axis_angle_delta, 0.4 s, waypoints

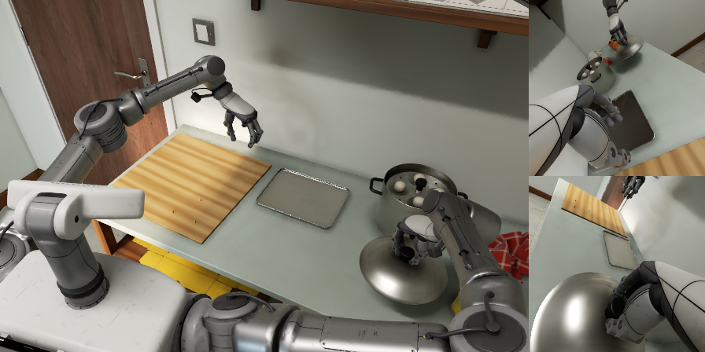R 474 -547 974, 0 0 -100, 73 69 0, 21, tips 15 31 134, 25 69 135, 6 66 135, -11 46 61. L 740 -37 1049, 0 0 -100, 13 99 0, 45, tips 14 -20 134, 26 -82 135, 7 -82 135, -11 -43 71. Base. Camera -237 -385 1768, 74 21 -64, 27 -96 -1

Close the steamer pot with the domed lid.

right position: 5.4 -0.7 8.0; rotation: 0.02 -0.02 -1.00 6.0; gripper: 0.6; thumb: 0.0 1.2 -0.3; index: -0.1 -0.5 -0.1; middle: 0.0 -0.6 -0.2; ring: 0.0 0.0 0.0
left position: 0.0 0.0 0.0; gripper: 4.5; thumb: 0.0 0.0 0.0; middle: 0.0 0.0 0.0; ring: 0.0 0.0 0.0
